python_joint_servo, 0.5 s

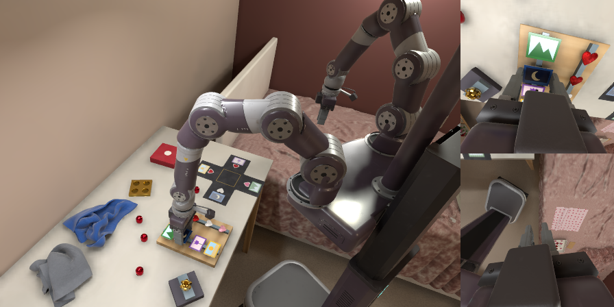R joints 10 10 24 122 0 25 -52, 346 -237 1036, 0 0 -100, 66 -75 0, 20. L joints 44 50 36 86 -2 7 -11, 315 438 811, 0 1 -100, 53 -85 -1, 55. Torso joints 799. Base. Camera -216 736 1676, 58 -51 -63, -60 -79 9
right.servo_j([0.174, 0.171, 0.417, 2.121, 0.003, 0.435, -0.903])
right.gripper.move(0.020)
left.servo_j([0.772, 0.874, 0.635, 1.496, -0.031, 0.130, -0.185])
left.gripper.move(0.055)
torso.move(0.799)
base.move(0.000, 0.000, 0.000)

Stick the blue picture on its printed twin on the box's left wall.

right.servo_j([0.174, 0.172, 0.417, 2.120, 0.002, 0.435, -0.902])
left.servo_j([0.425, 0.745, 0.679, 1.585, -0.018, 0.130, 0.923])
left.gripper.move(0.052)
